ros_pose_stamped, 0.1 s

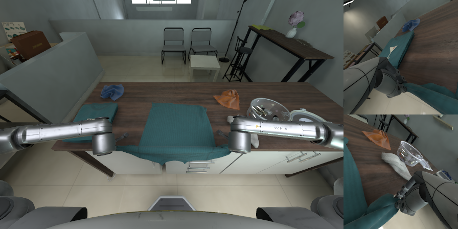R 418 -345 921, 0 0 -100, 54 -84 0, 0, tips 16 37 134, 26 52 135, 5 50 135, -11 51 132. L 421 332 920, 0 0 -100, -66 -75 0, 0, tips 17 -40 135, 26 -54 136, 7 -52 135, -11 -51 132. Base. Head 0 49. Camera 133 0 1533, 66 0 -75, 0 -100 0
right_pose: {position: {x: 0.4176, y: -0.3446, z: 0.9207}, orientation: {x: 0.959, y: 0.284, z: 0.001, w: 0.001}}
right_gripper: {position: 0.0000}
right_thumb: {thumb_x: 0.0164, thumb_y: 0.0371, thumb_z: 0.1337}
right_index: {index_x: 0.0258, index_y: 0.0517, index_z: 0.1350}
right_middle: {middle_x: 0.0054, middle_y: 0.0501, middle_z: 0.1346}
right_ring: {ring_x: -0.0111, ring_y: 0.0514, ring_z: 0.1316}
left_pose: {position: {x: 0.4208, y: 0.3320, z: 0.9204}, orientation: {x: -0.936, y: 0.353, z: 0.000, w: 0.000}}
left_gripper: {position: 0.0000}
left_thumb: {thumb_x: 0.0168, thumb_y: -0.0403, thumb_z: 0.1349}
left_index: {index_x: 0.0260, index_y: -0.0542, index_z: 0.1358}
left_middle: {middle_x: 0.0074, middle_y: -0.0520, middle_z: 0.1353}
left_ring: {ring_x: -0.0111, ring_y: -0.0511, ring_z: 0.1315}
base: {forward: 0.0000, left: 0.0000, turn_left: 0.000}
head: {pan: 0.001, tilt: 0.849}

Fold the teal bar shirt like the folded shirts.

right_pose: {position: {x: 0.4176, y: -0.3447, z: 0.9080}, orientation: {x: 0.959, y: 0.284, z: 0.001, w: 0.001}}
right_gripper: {position: 0.0003}
right_thumb: {thumb_x: 0.0211, thumb_y: 0.0771, thumb_z: 0.1133}
right_index: {index_x: 0.0174, index_y: 0.0290, index_z: 0.1226}
right_middle: {middle_x: 0.0054, middle_y: 0.0392, middle_z: 0.1281}
right_ring: {ring_x: -0.0111, ring_y: 0.0519, ring_z: 0.1315}
left_pose: {position: {x: 0.4208, y: 0.3320, z: 0.9077}, orientation: {x: -0.936, y: 0.353, z: 0.000, w: 0.001}}
left_thumb: {thumb_x: 0.0228, thumb_y: -0.0843, thumb_z: 0.1109}
left_index: {index_x: 0.0184, index_y: -0.0288, index_z: 0.1226}
left_middle: {middle_x: 0.0050, middle_y: -0.0395, middle_z: 0.1282}
left_ring: {ring_x: -0.0110, ring_y: -0.0513, ring_z: 0.1316}
base: {forward: -0.0001, left: 0.0000, turn_left: 0.000}
head: {pan: 0.002, tilt: 0.849}
